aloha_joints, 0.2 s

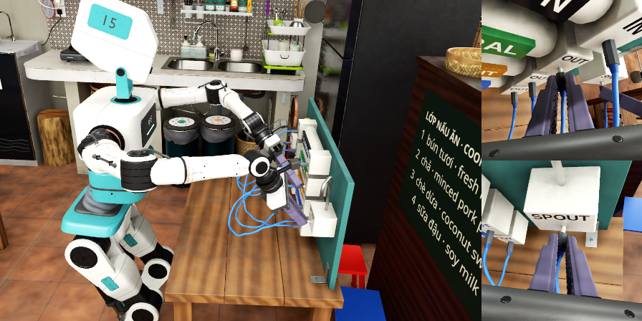R joints 112 52 -115 83 -81 48 -147, 661 -296 199, 57 22 -79, 2 -97 -25, 12. L joints 99 8 -100 73 -108 35 -84, 659 -137 231, 60 -56 -57, 1 -71 71, 12. Torso joints 309. Base. Camera 494 -1317 885, -2 90 -44, 100 4 4
[1.736, 0.147, -1.737, 1.279, -1.887, 0.618, -1.459, 0.09, 1.961, 0.912, -1.999, 1.456, -1.411, 0.838, -2.566, 0.09, 0.309, 0.000, 0.000, 0.000]

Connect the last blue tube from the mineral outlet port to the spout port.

[1.725, 0.124, -1.740, 1.210, -1.893, 0.604, -1.479, 0.00, 1.947, 0.899, -1.997, 1.432, -1.411, 0.824, -2.572, 0.00, 0.309, 0.000, 0.000, 0.000]
